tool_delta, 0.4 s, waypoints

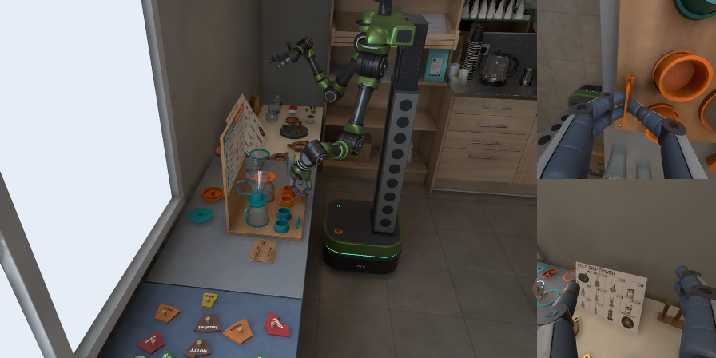R 33 678 2415, -90 34 -26, -28 0 96, 126, tips 0 -75 146, 12 74 147, -12 74 147. L 142 1019 1551, 9 99 10, -99 8 15, 0, tips 0 7 145, 12 -7 146, -12 -8 146. Base. Camera 1075, 0 52 85, 100 1 0

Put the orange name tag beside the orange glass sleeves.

R500500500500500500500t500500500 L503500501500503500500t500490496i500512495m500510497 B500500500
